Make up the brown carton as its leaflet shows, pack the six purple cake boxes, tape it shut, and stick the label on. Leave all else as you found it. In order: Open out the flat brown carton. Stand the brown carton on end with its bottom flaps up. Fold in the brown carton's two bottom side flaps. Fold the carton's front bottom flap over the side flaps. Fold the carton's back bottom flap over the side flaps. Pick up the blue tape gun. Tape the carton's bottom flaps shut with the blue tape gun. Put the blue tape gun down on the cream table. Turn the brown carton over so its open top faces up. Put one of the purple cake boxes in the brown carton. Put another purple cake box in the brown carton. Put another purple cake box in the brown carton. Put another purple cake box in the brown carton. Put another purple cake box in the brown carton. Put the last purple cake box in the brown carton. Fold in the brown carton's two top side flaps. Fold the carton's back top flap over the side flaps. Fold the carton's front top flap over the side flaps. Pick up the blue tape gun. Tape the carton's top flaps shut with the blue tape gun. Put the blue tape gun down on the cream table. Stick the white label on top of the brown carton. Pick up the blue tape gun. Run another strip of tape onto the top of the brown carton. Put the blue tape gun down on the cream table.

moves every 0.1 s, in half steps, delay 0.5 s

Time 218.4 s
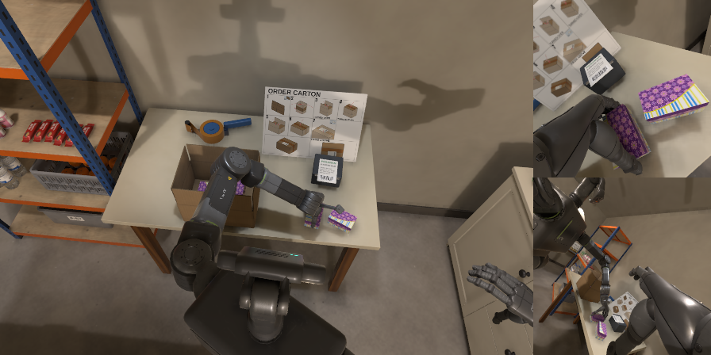C555 R628717314443571542443429542096t515464606i521630607m504631608r488631605l470624585e620711232 L547801420504599489470491405096t515511623i521396624m504397625r488397621l473401605e471707407

Lt501472503m500505499
Lt501473504i499517502m500504500
Lt501476503i500511501m500503500
L498498500t501482503i500508501m500502500r500502500
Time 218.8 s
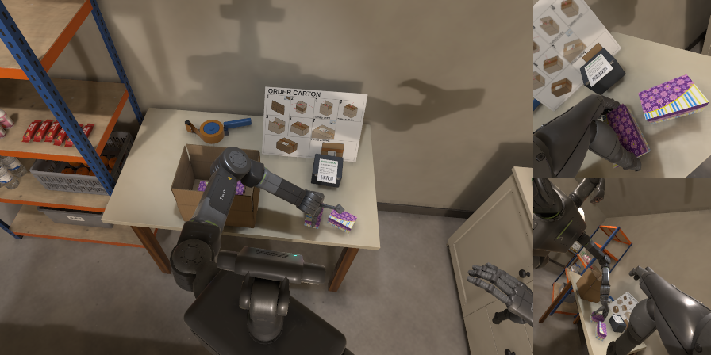C555 R628717314443571542443429542096t515464606i521630607m504631608r488631605l470624585e620711232 L547800420504599489470490405095t515508624i521396625m504400626r488400621l472400605e471707407

L498484500t500484503i500507501
L498462500t500487503
L498430500t499489502i500507501m500502500
L498406500t499490502i500506501
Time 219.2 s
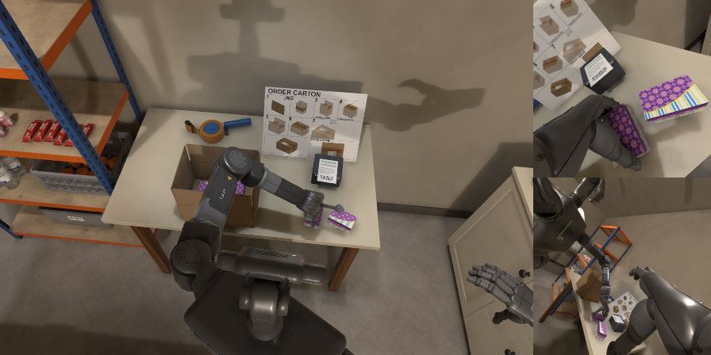C555 R628717314443571542443429542096t515464606i521630607m504631608r488631605l470624585e620711232 L547800420504599488470490405092t515508624i521401625m504401625r488401622l473404607e471707407

L498386500500498500500t499488503m500502501e481428505
Re500502502 L498376498498496500500t499489503
L500368500498496500500t500490502i500505501r500502500e482424499
L496374499498496502500t500486503i500506501
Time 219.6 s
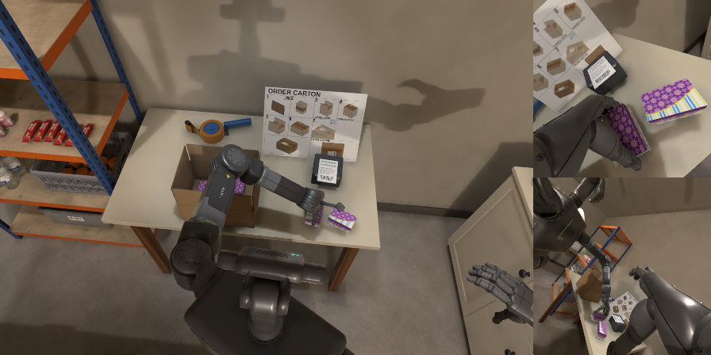C555 R628717314443571542443429542096t515464606i521630607m504631608r488631605l470624585e620711232 L547796420504599489471490405094t516509624i521400625m504400625r488401621l473404607e470705407

L490366502500496500500t500485503i500508502m500503500r500503501
L478374504498494500500
L455384509498494500500t499487503
L430396515498494500500r500502500
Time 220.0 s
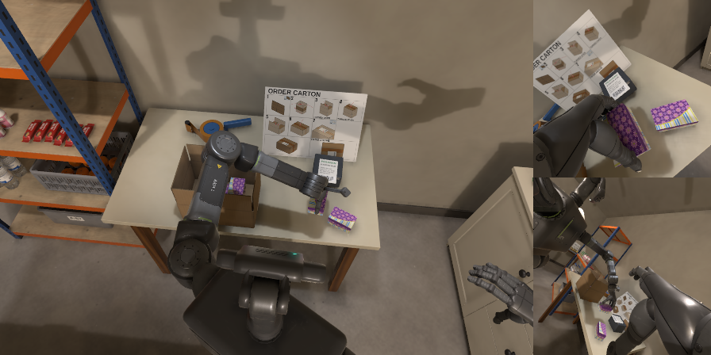C555 R628717314443571542443429542096t515464606i521630607m504631608r488631605l470624585e620712232 L547769420504599488473490404094t516509624i521400625m504399626r488400621l473404607e464688409

L406420521498494500500
L391442526498494500500t500483503m500504500
L381464527498494500500t500482503i499509501r500503501e389504477
L375480528498494502500r500504501e390514471
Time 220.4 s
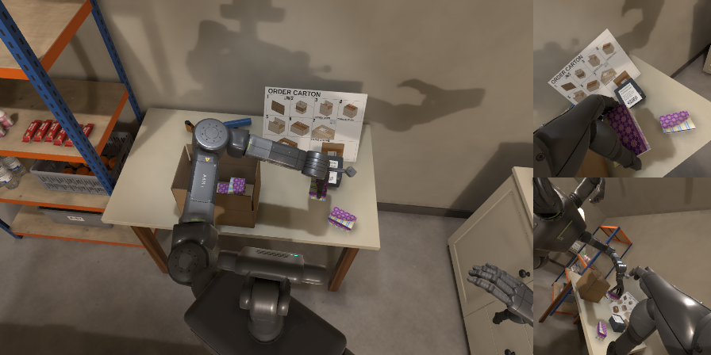C555 R628717314443571542443429542096t515464606i521630607m504631608r488631605l470624585e620711232 L544746421504599488476490403094t516508624i521400625m504399626r488400622l473404607e459678408

L373490529498496502500t500484503i500510502e387524464
L373496527498496500500t499487503i500508502r500503500
L375498526498496500500t499490502i500507502m501503501r500502500
L373498529498494502500t499490502i500506501
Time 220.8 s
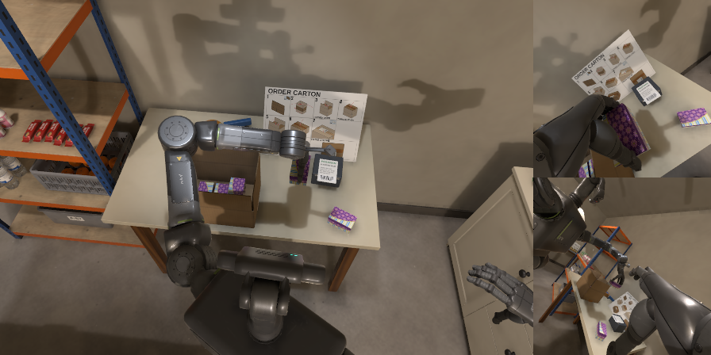C555 R628717314443571542443429542096t515464606i521630607m504631608r488631605l470624585e620711232 L521730426505599488481489402093t516508624i521400625m504400625r488400621l473404607e434673404

L377498528500494502500t500485503i500508501r500503501
L381502525t500482504i500509502m500504500
L382504525498496500500i500509502m500505500
L387508526498494500500t500474503i500514502m500508500
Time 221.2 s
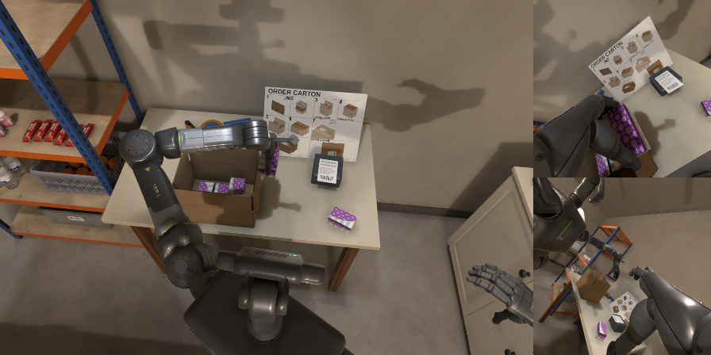C555 R628717314443571542443429542096t515464606i521630607m504631608r488631605l470624585e620712232 L495729432505599486484487402095t515509624i521400625m504400625r488400622l473404607e411680395

L404528522t500476503m500507500
L426544516500496502500t500478503i500512502
L461532508500496502500t499482503i500511502m500506501
L486512504t499485503i500509502m500504501
